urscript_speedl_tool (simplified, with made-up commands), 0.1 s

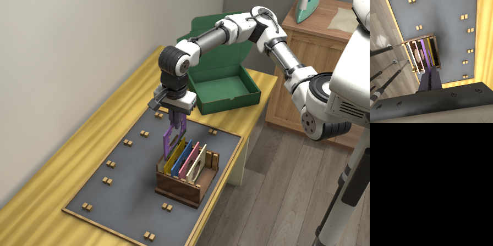R -26 794 830, 0 100 1, -90 -1 43, 4. Base. Camera 1052, 0 69 72, 100 0 0

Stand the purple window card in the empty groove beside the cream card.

speedl(in_tool([0.001, -0.213, 0.002, 0.00, 0.00, 0.00]), a=5)
rq_move(255)
set_base([0.000, 0.000, 0.00])
